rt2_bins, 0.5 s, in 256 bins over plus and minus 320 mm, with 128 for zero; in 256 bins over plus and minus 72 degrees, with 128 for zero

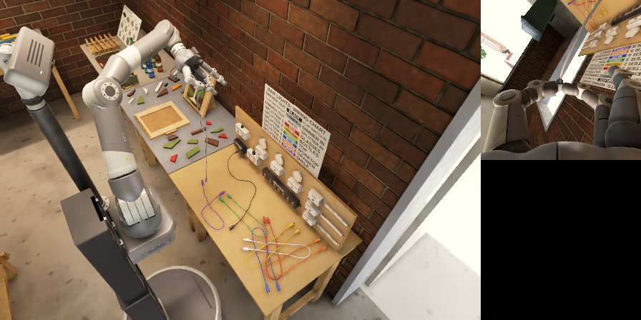R 489 218 1565, 13 -86 -50, 81 38 -45, 5, tips 0 -17 158, 30 94 176, 0 12 161, -30 95 176. Base. Camera 19 -713 2280, 38 56 -74, 83 -56 0

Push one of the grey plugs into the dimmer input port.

0 131 132 148 123 130 138 255 128 127 129 128 128 128 128 130 130 128 127 128 128 128 128
